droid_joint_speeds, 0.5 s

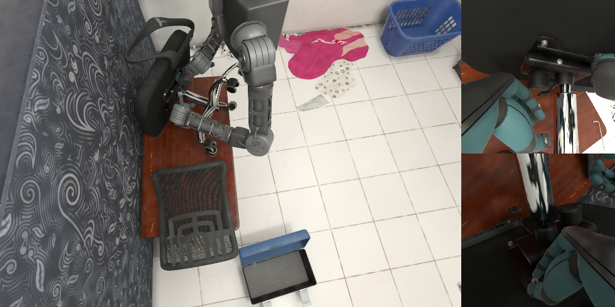R joints -12 8 -55 118 -46 -101 -37, 284 -96 687, 28 -85 -44, 50 52 -69, 0, tips 16 36 124, 16 57 125, 6 44 72, -10 40 63. L joints 2 41 -35 115 64 -73 33, 288 93 667, -69 -38 -62, -73 42 55, 22, tips 15 -29 124, 21 -66 126, 4 -66 125, -12 -66 122. Torso joints 243. Base. Camera 322 794 1839, -12 -32 -94, -95 32 1

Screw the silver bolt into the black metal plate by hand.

[-0.16, 0.28, -0.01, 0.26, 0.01, 0.43, 0.38, 1.00, -0.001, 0.003, 0.002, 0.001, -0.004, -0.001, 0.000, 0.000, -0.009, 0.000, 0.002, -0.007, 0.00, -0.01, -0.01, 0.00, -0.01, 0.00, 0.00, 0.77, 0.000, 0.000, 0.000, 0.000, 0.000, 0.000, 0.000, 0.000, 0.000, 0.000, 0.000, 0.000, 0.000, 0.000, 0.000, 0.000]
